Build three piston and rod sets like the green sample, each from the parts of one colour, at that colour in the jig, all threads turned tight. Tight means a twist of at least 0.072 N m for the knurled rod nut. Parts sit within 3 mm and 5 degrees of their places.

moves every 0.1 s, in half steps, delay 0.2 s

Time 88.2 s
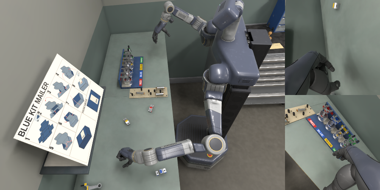C551 R522710564525597506406526477096t515488623i521606624m504606625r487607622l472604602e595695582 L448752336444577468550499413015t515474625i515432626m506456574r490460566l478461559e564708337

B493528483
B490541476
B488550471
B487555468
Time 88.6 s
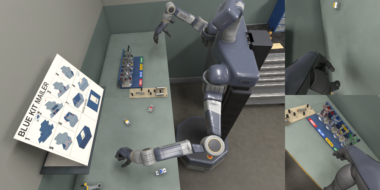C551 R525710562525597505406526479096t515488623i521606624m504606625r487607622l472604602e599695577 L446751336444576469547499412015t515474625i515432626m506456574r490460566l478461559e561708332

B487555467
B489550469
B491542474
B493530482
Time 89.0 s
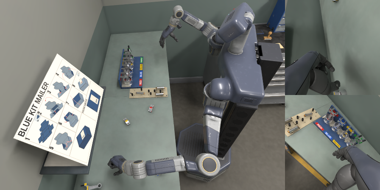C551 R534709545526597504404526487096t515488623i521606624m504606625r487607622l472604602e611695553 L437752327441577474540500408015t515474625i515432626m506456574r490460566l478461559e550708313

B496516490
B497507495
B494512492
B488526484
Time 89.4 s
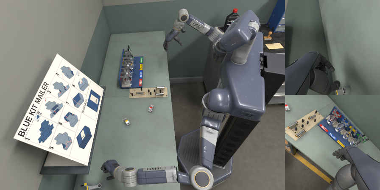C551 R541709532526597502404526494096t515488623i521606624m504606625r487607622l472604602e617695538 L428753321440577479533500406015t515474625i515432626m506456574r490460566l478461559e542708303

B483539476
B479548471
B477553469
B478553469
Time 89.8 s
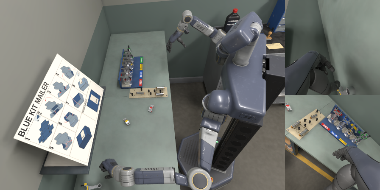C551 R548711527526597499403526498096t515488623i521606624m504606625r487607622l472604602e624695527 L426751321438576480529499404015t515474625i515432626m506456574r490460566l478461559e538708295

B480548471
B484539476
B488526483
B494512492
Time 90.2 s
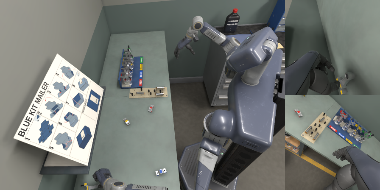C551 R559709504526597498404526508096t515488623i521606624m504606625r487607622l472604602e634695500 L418752311437577487520500402015t515474625i515432626m506456574r490460566l478461559e527708277

hold
hold
hold
hold
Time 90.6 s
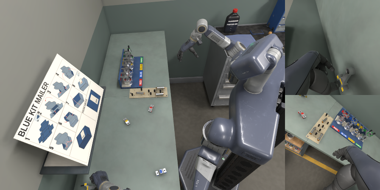C551 R562709498526597497404526511096t515488623i521606624m504606625r487607622l472604602e638695491 L415752310437577489517500401015t515474625i515432626m506456574r490460566l478461559e524708271

hold
hold
hold
hold
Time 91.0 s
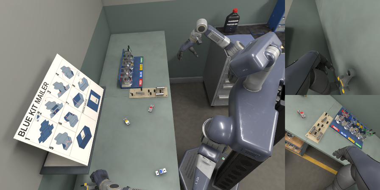C551 R562710499526597497404526510096t515488623i521606624m504606625r487607622l472604602e638695491 L415752310437577489517499401015t515474625i515432626m506456574r490460566l478461559e524708272

L498506501
L493514498
L490518495
L489516496
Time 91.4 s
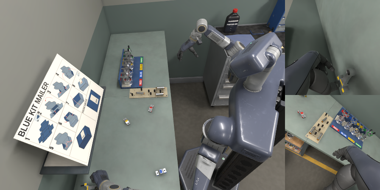C551 R562710499526597497404526511096t515488623i521606624m504606625r487607622l472604602e638695491 L415753310437577489517499401015t515474625i515432626m506456574r490460566l478461559e524708272

L494508500501500502500
hold
hold
hold
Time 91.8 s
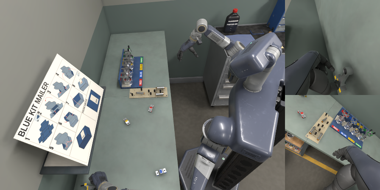C551 R562710499526597497404526511096t515488623i521606624m504606625r487607622l472604602e638695491 L413756310437577489517500401015t515474625i515432626m506456574r490460566l478461559e522710274

hold
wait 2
L492510497
L480522496
L475532495
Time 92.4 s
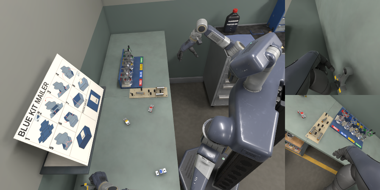C551 R562710499526597497404526511096t515488623i521606624m504606625r487607622l472604602e638695491 L413756310436576489517500401015t515474625i515432626m506456574r490460566l478461559e522710274

L472532495
L476528494
L483520496
L493510498
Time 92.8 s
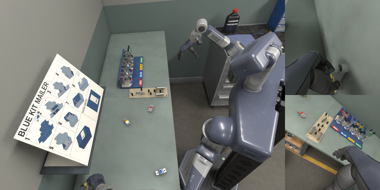C551 R562710499526597497404526511096t515488623i521606624m504606625r487607622l472604602e638695491 L407763309437577489517500401015t515474625i515432626m506456574r490460566l478461559e517713279

hold
hold
hold
hold
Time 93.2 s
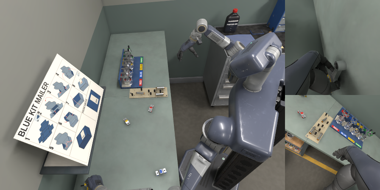C551 R562710499526597497404526511096t515488623i521606624m504606625r487607622l472604602e638695491 L405766308436576489517500401015t515474625i515432626m506456574r490460566l478461559e515714282

Lt500493500i500505500
hold
Lt500493500i500506500
Lt500494500i501506500
Lt500494500i501506500
Lt500497499i500503499
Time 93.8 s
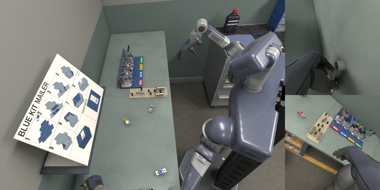C551 R562710499526597497404526511096t515488623i521606624m504606625r487607622l472604602e638695491 L405766308436576489517500401007t515468625i515437626m506457574r490460566l478461559e515714282

Lt501493497i501507497m500500499r500500499l500500499
L502500499t501489496i501511496m500500497r500500497l501500497
Lt501487496i502512496
Lm500500497r500500497
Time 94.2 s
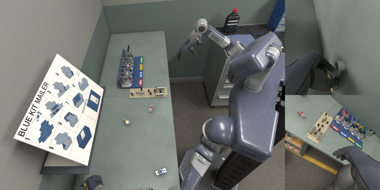C551 R562710499526597497404526511096t515488623i521606624m504606625r487607622l472604602e638695491 L405766308436576489517500401004t515467625i516439626m506456574r490460566l478461559e515714282

Lm500500497r500500497l501499498
Lm500500497l501499498
Lm500500497r500500497l500500498
L510498502m500500497r500500497l500500498
L524498503e517498483
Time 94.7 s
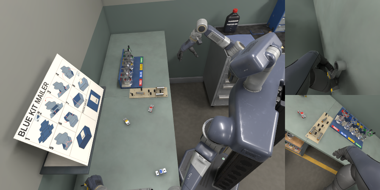C551 R562710499526597497404526511096t515488623i521606624m504606625r487607622l472604602e638695491 L405766308436576489517500401003t515466625i516440625m506456569r490460561l479460555e515714282

L534498505m500500497r500499498l500499498
L536498505
L528498505m500500497r500499498l500499498
L514498501
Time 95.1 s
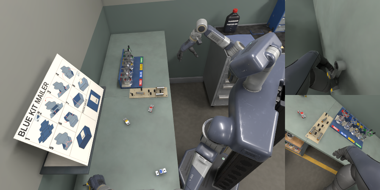C551 R562710499526597497404526511096t515488623i521606624m504606625r487607622l472604602e638695491 L409766309436576489517500401003t515466625i516440625m506456566r490460558l479460553e518714279

L504498502
Lm500499499r499498499l500499499
hold
hold
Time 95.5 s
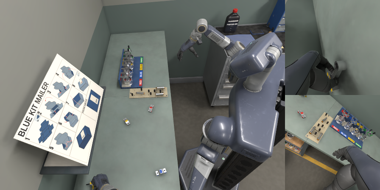C551 R562710499526597497404526511096t515488623i521606624m504606625r487607622l472604602e638695491 L412766309436576489517500401003t515466625i516440625m506456563r490459556l478459551e522715277

Lt501491497i501508497
Lt500497499i500503499
Lt500501500i500499500r500501500
Lt500502500i500498500
Lt500503500i500497500
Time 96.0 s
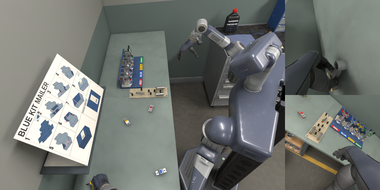C551 R562710499526597497404526511096t515488623i521606624m504606625r487607622l472604602e638695491 L412766310436576489517500401004t515466624i516439625m506455563r490457556l478458551e522715277

Lt500504500i500496500
Lt500509500i500492500m500499503r500502503l500500503
Li499494500m500501506r500501506l500501504
Lt500505500m500501506r500501505l501502506
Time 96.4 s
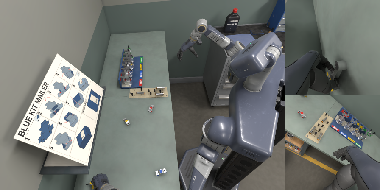C551 R562710499526597497404526511096t515488623i521606624m504606625r487607622l472604602e638695491 L412766310436576489517500401009t515470625i516436625m506455563r490458556l478458550e521715277

Lm500500506l501501503
Lm500500503r500499504l500501502
Lm500500502l500500502
Lm500500502
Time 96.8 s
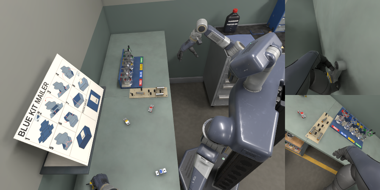C551 R562710499526597497404526511096t515488623i521606624m504606625r487607622l472604602e638695491 L412766310436576489517500401019t515477625i515430625m506456569r490460561l478460556e521715277

Lm500500502r500500502
Lm500500502l500500501
Lt500495500i500504500m500501502r500501501l501501502
Lt500494500i500505500
Lt500494500i500505500
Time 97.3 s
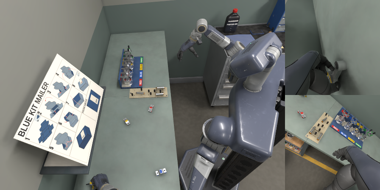C551 R562710499526597497404526511096t515488623i521606624m504606625r487607622l472604602e638695491 L412766310436576489517500401019t515477625i515430625m507456572r490459565l478460558e521715277

Lt500495500i500505500
Lt500495500i500505500
Lt500495500i501506500
Lt500495500i501506500
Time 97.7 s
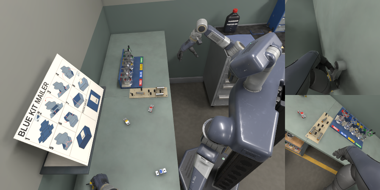C551 R562710499526597497404526511096t515488623i521606624m504606625r487607622l472604602e638695491 L412766310436576489517500401009t515470625i515435626m507457574r490460566l479461560e521715277

Lt500499499i500502499
Lt500495498i500505498r500500499l500500499
Lt501490497i502509497m500500497r500500497l500500497
Lt501487496i502511496
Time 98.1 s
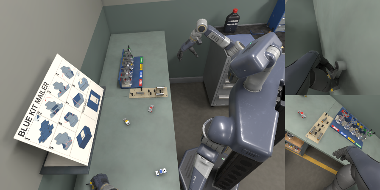C551 R562710499526597497404526511096t515488623i521606624m504606625r487607622l472604602e638695491 L412765310436576489517500401004t515467625i516439626m507457574r490460566l479461560e522715277

Lm500500497r500500497l501500497
Lm500500497r500500497l501499498
Lm500500497l501499498
Lt501489497m500500497r500500497l500500498
L504498499500498500500m500500497l500500498
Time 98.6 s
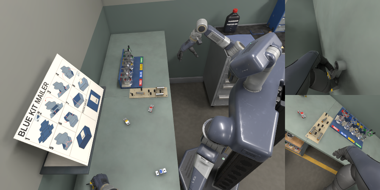C551 R562710499526597497404526511096t515488623i521606624m504606625r487607622l472604602e638695491 L412766310436576489517500401003t515466624i516440625m507457570r490460562l479460556e521715277

L518496503500488500500m500500497r500499497l500500498
L532496506499478498500
L542496511499470498500m500500497r500499498l500499498
L549498513500466500500e535478470
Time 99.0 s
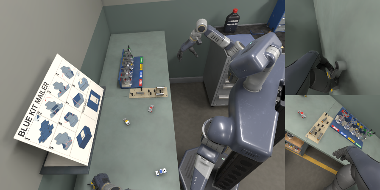C551 R562710499526597497404526511096t515488623i521606624m504606625r487607622l472604602e638695491 L413766310437577487521500402003t515466624i516440625m507456566r490460559l479460553e523715276

L550498515501464502500e534496481
L547498517501466502500m500499499r500499499l500499499e536526498
L546498516500466500500e539554514
L546498513500462500500e539572530
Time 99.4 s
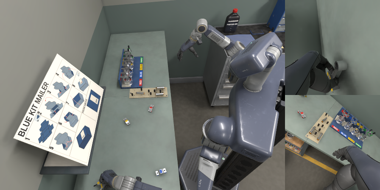C551 R562710499526597497404526511096t515488623i521606624m504606625r487607622l472604602e638695491 L425765312443577470546500411003t515466624i516440625m507456564r490459557l478459552e531712270

L545498512500462500500r499499499e538576541
L543496510500462500500e534572548
L545496509498464501500e526562549
L543498510498466501500
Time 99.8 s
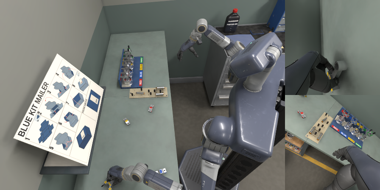C551 R562710499526597497404526511096t515488623i521606624m504606625r487607622l472604602e638695491 L435765315453577456568500427003t515466624i516440625m507456563r490458556l478458551e540726275

L528498505500478500500
hold
hold
hold
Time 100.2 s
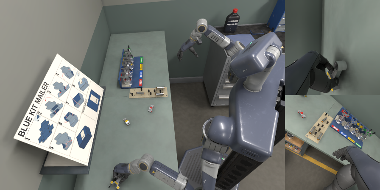C551 R562710499526597497404526511096t515488623i521606624m504606625r487607622l472604602e638695491 L442765317463577448582500442003t515466624i516440625m507455563r490458556l478458551e546737284

hold
Lt501491497i501509497
Lt500497499i500503499
Lt500501500i500499500
Lt500502500i500498500
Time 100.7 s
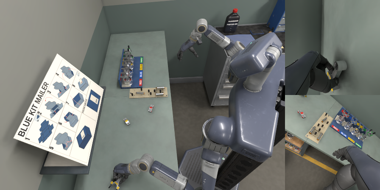C551 R562710499526597497404526511096t515488623i521606624m504606625r487607622l472604602e638695491 L442765316463577448581500442003t515466624i516440625m507456563r490458556l478458551e545737284

Lt500503500i500497500
Lt500504500i500496500
Lt500508500i500493500m500502503r500502503l500501501
Lm500502507r500502506l501502505
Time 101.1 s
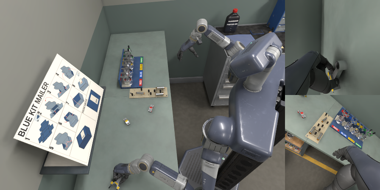C551 R562710499526597497404526511096t515488623i521606624m504606625r487607622l472604602e638695491 L442765316463577448581500442007t515468624i516437625m507455563r490458556l478458551e545737284

Lm500502507r500501505l500502504
Lm499500506r500500503l501502504
Lm499499505r500500502l501501504
Lr500500502l501500504
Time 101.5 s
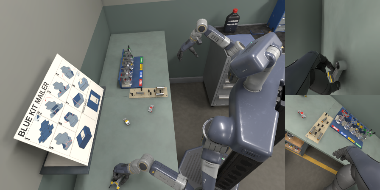C551 R562710499526597497404526511096t515488623i521606624m504606625r487607622l472604602e638695491 L442765316463577448581500442017t515476624i516431625m507458569r490460561l478460555e545737284

Lr500500502
Lr500500502
Lr500500502l500500501
L502496499t500504500i500496500r500500502
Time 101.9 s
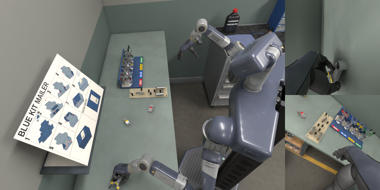C551 R562710499526597497404526511096t515488623i521606624m504606625r487607622l472604602e638695491 L442765316463577448581500442018t515476624i516430625m506457574r490459564l479461559e545737284

L500480497503498497500t500513500i500488500
L498462494510498494500t500519500i499481500
L492464485524500482500
L486476475539502471500
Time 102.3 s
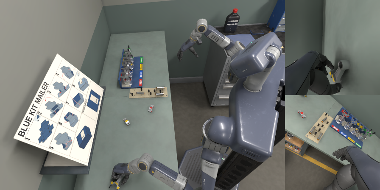C551 R562710499526597497404526511096t515488623i521606624m504606625r487607622l472604602e638695491 L442762316464578449582500443029t515484625i516422625m506457574r490460566l478461560e544736284

L483480472546500468500
L482482473548500466500
L482482473550500467500
L482482473550500467500
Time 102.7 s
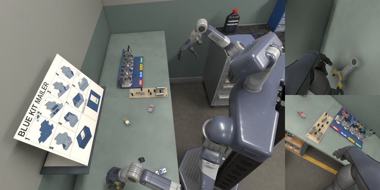C551 R562710499526597497404526511096t515488623i521606624m504606625r487607622l472604602e638695491 L440758312483595474582499442047t515496624i515410625m506457574r490460566l478461560e538727277

L483484475548500466500
L485486476546500468500e449464505
L490490485531500481500
hold
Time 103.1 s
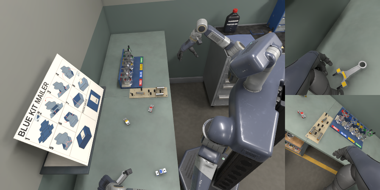C551 R562710499526597497404526511096t515488623i521606624m504606625r487607622l472604602e638695491 L436754308508599510581499442047t515496624i515410625m506457574r490460566l478461560e528720276

L504498499502500499500
L504498499
hold
L500502500
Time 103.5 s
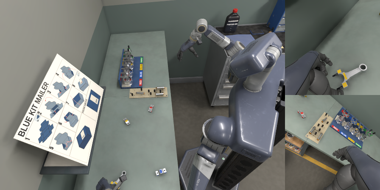C551 R562710499526597497404526511096t515488623i521606624m504606625r487607622l472604602e638695491 L435754307514597519581500441047t515496624i515410625m506457574r490460566l478461560e524717277

L503514503
L507528508
L508536509
L508542509
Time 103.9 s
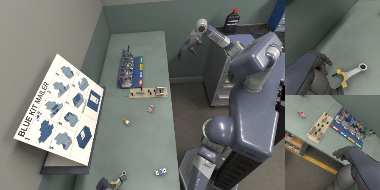C551 R562710499526597497404526511096t515488623i521606624m504606625r487607622l472604602e638695491 L436756308514597519581500441047t515496624i515410625m506457574r490460566l478461560e524717277

L507538508
L508528506
L505514503
L503504500
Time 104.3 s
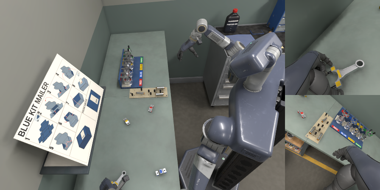C551 R562710499526597497404526511096t515488623i521606624m504606625r487607622l472604602e638695491 L437764309514597519581500441047t515496624i515410625m506457574r490460566l478461560e525722279

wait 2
Lt500495500i500506500
hold
Lt499495500i500506500
Lt499496500i500506500
